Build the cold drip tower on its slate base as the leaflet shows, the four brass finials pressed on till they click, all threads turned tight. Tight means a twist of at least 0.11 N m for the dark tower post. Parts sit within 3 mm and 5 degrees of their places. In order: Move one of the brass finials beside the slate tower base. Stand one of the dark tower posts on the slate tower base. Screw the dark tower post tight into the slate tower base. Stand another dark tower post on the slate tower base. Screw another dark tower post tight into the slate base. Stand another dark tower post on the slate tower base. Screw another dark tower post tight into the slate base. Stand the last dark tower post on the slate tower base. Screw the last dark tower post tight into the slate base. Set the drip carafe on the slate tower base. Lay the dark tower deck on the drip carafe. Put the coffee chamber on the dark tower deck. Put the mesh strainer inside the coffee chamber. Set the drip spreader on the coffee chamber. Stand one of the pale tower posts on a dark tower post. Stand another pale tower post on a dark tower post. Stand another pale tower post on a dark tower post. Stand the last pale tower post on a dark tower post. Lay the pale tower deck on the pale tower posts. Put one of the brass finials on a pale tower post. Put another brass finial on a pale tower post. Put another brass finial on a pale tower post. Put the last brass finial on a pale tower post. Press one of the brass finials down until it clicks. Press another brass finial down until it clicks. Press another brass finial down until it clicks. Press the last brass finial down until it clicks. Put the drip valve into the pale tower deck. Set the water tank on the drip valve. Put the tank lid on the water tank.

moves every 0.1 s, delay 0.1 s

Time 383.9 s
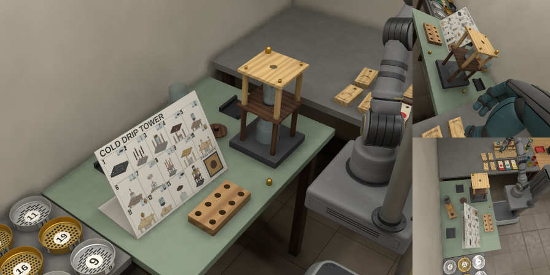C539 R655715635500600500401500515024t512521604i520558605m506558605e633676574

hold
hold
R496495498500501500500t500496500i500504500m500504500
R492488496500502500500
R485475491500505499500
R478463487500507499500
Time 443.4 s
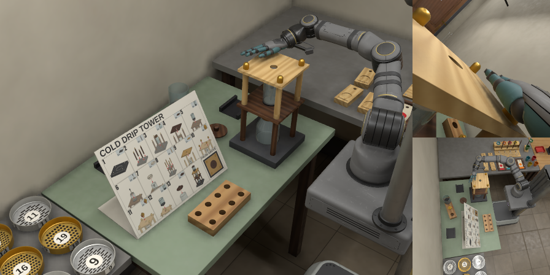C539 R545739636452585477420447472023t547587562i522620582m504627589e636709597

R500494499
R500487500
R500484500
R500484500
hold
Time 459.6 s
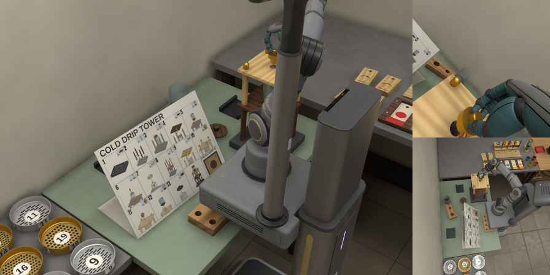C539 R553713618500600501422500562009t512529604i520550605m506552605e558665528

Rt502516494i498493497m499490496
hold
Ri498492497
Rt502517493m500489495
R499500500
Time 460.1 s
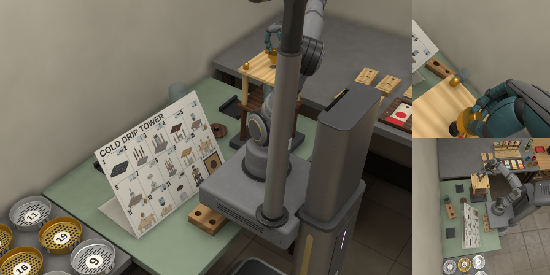C539 R553713618500600501422500562009t512529604i520550604m505552605e557665528

R499501500501502501500
R500503500502504502500t502518493i498491497
R501505500504506503500t503519492i498490496
R501507500504506503500m500488494
R501510500503505502500
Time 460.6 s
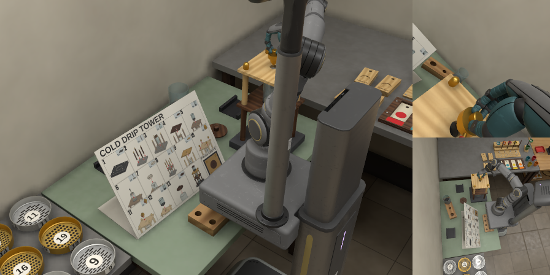C539 R553714618498600503424497565009t512529604i520550605m505552605e558666526

R500512500
R500515501
R499516501
R499515501
R499511501
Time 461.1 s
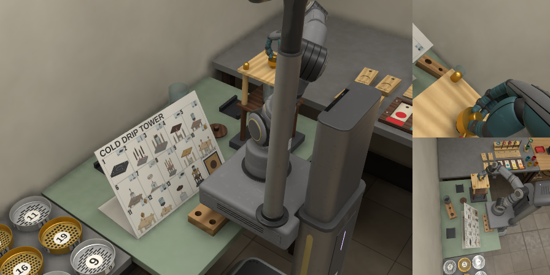C539 R554720618497600506427494568009t512529604i520550604m505552605e559666524

R500506501
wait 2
R499500500
hold
Rt502515494i499493497m500491496
Rt501505499i500498499m500497499
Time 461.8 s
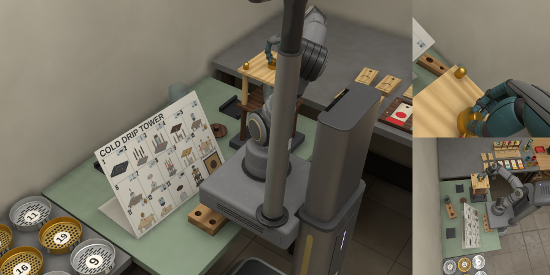C539 R554723618497600506427494568009t512529604i520550604m505552605e559666525

Rt500499500i500501500m500501500
Rt500499500i499501500m500501500
Rt500498500i499502500m500502500
Rt500498500i500502500m500502500
Rt500493500i500506500m500505499
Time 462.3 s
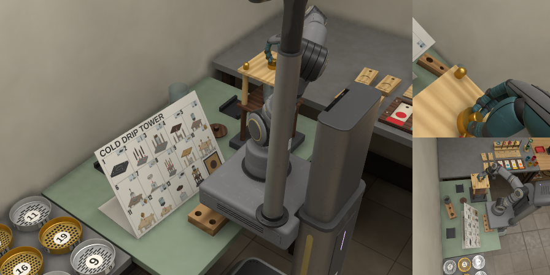C539 R554723618497600506427494568013t512527604i520552605m505554605e559666525

Rt501485500i500514500m500511499
Rt501477500i500517501m500515500
Rt501478500i500519501m500518501
Rt500481500i500518500m500518500
Rt500484500i500515500m500518500
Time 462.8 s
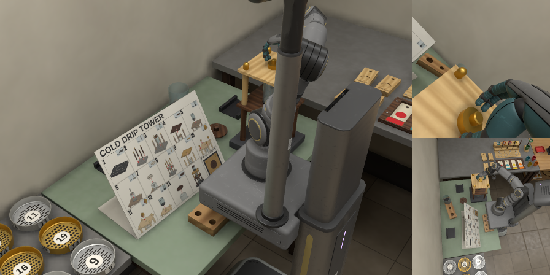C539 R554723618497600506427494568050t513507604i520570606m505570605e559666524

Rt500487499i500511499m500514499
Ri500508499m500509500
Rt500497499
hold
hold
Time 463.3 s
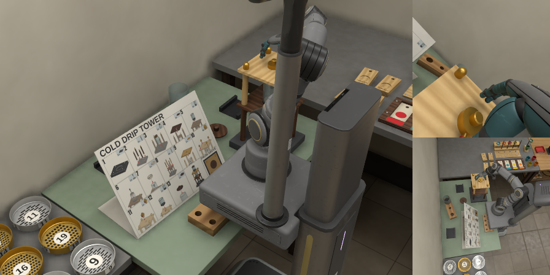C539 R554723618497600506427494568080t513490603i520589604m505590605e559666524

hold
R499498501
R499493501
R498486502
R493480505500502500500
R485477509500504500500
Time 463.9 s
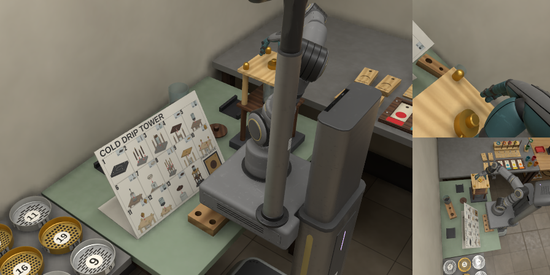C539 R553720618497600506427494569080t513490603i520589604m505590605e559666524

R471482516500508500500
R459491523499512500500
R448498529499516500500
R443500532499518500500
R441500533500518500500
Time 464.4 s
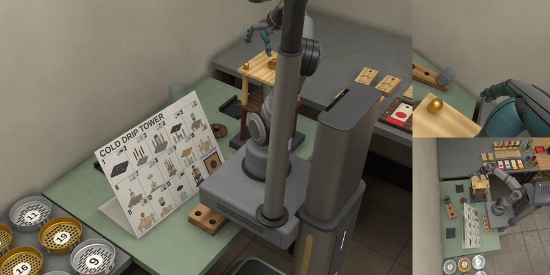C539 R538714626498600505439495579080t513490603i520589604m505590605e555665527

R441500534500518500500
R441501534500518500500
R441501534499518500500
R440502533499518500500
R441505533500518500500
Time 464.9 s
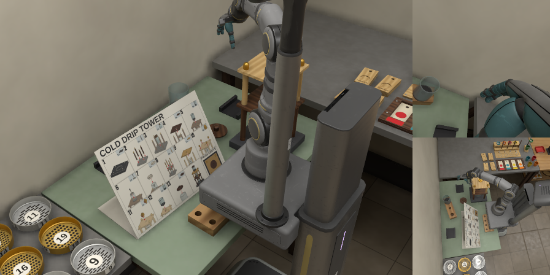C539 R513714641500600503463497593080t513490603i520589604m505590605e546662539

R443512532500520500500
R445521531500521501500
R451533528500521501500
R457543524500521500500
R466552519500520500500
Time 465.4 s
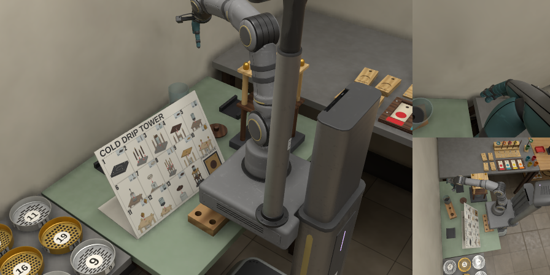C539 R489723654500600502493498600080t513490603i520589604m505590605e533665558

R473558516500520500500
R479561513500519501500
R481562512500519501500
R481562511500518501500
R481562511500517500500
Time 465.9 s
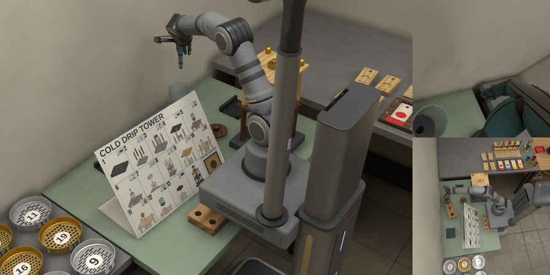C539 R477748660500600501523499597080t513490603i520589604m505590605e518676571

R484559509500515500500
R488554507500512500500
R493542504
R497529502500503501500
R499514501
